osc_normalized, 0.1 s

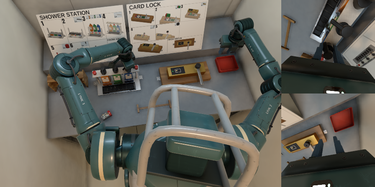R 581 -357 190, 1 0 -100, 0 -100 0, 34. L 506 172 147, 1 -1 -100, 89 45 0, 31. Base. Camera 8 100 1089, 35 0 -94, 0 -100 0

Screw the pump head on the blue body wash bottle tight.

[0.000, 0.000, 0.000, 0.000, 0.000, 0.000, 0.38, 0.000, 0.000, -0.012, 0.000, 0.000, -0.139, 0.54, 0.000, 0.000, 0.000]
